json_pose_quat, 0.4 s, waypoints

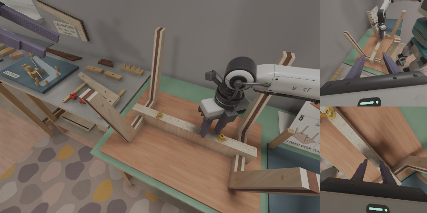R 423 -182 125, 0 0 -100, 25 -97 -1, 46. L 513 288 411, 3 -82 -57, -100 -3 0, 66. Base. Head 0 50. Camera 148 0 593, 65 0 -76, 0 -100 0
{"right": {"position": [0.423, -0.182, 0.125], "rotation": [0.002, -0.992, -0.125, 0.002], "gripper": 0.046}, "left": {"position": [0.513, 0.288, 0.411], "rotation": [0.321, 0.636, -0.618, 0.333], "gripper": 0.066}, "base": [0.000, 0.000, 0.000], "head": [-0.001, 0.868]}

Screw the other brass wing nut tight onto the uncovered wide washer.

{"right": {"position": [0.396, -0.219, 0.124], "rotation": [0.001, -0.960, -0.280, 0.001]}, "head": [-0.004, 0.867]}
